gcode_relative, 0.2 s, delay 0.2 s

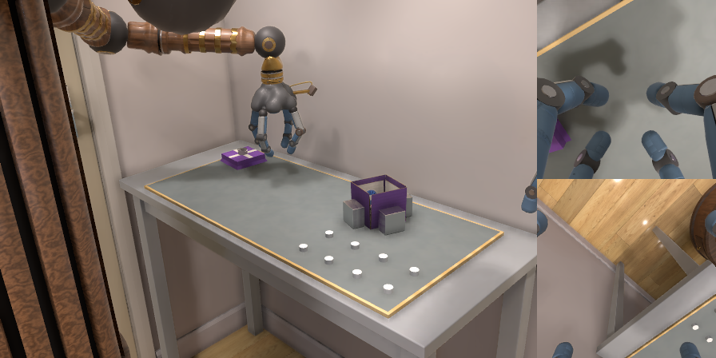R 482 -573 241, 0 0 -100, 0 100 0, 195, tips 0 -110 179, 109 0 179, 0 109 179, -109 0 179. L 668 319 101, 0 -1 -100, 31 -95 1, 61, tips 0 42 179, 38 0 179, 0 -39 179, -38 0 179. Camera -241 -773 598, 57 72 -39, 76 -64 -7

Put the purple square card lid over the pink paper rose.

T2 G91 G1 X2.0 Y48.0 Z-7.0 A0.0 B0.0 C4.9 S41.3
T2 M100 (thumb) 0.0 1.7 0.4
T2 M100 (index) 2.8 0.0 1.3
T2 M100 (middle) 0.0 -3.0 1.3
T2 M100 (ring) -3.0 0.0 1.3
